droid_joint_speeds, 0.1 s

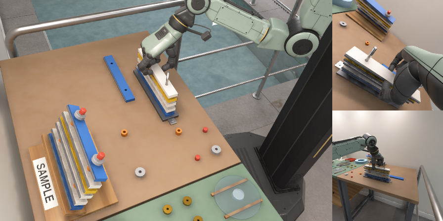R joints 20 -1 109 20 -77 -32, 541 -74 100, 0 0 -100, 97 24 0, 18, tips 22 30 129, 23 81 131, 8 54 76, -14 51 67. Torso joints 772. Base. Camera 733 692 812, -20 -63 -75, -98 20 9

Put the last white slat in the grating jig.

[-0.04, -0.03, 0.15, -0.10, -0.06, 0.20, 0.83, 0.000, 0.000, 0.000, 0.000, 0.000, 0.000, 0.000, 0.000, 0.000, 0.000, 0.000, 0.000, 0.000, 0.000, 0.000, 0.00]
